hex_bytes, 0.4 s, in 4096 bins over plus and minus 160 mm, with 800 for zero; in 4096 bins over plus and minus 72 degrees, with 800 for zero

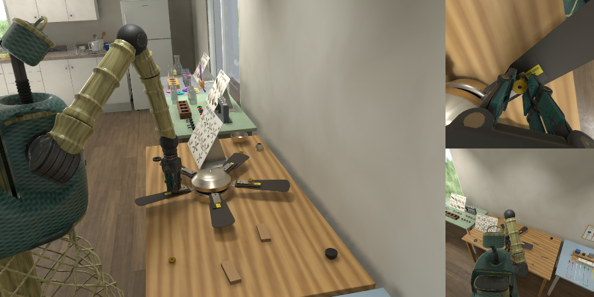R -265 849 1590, 0 100 1, -90 0 43, 23. Base. Camera 1708, -2 39 92, 100 4 0

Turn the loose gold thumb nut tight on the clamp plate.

800800800802806848DF8800800800
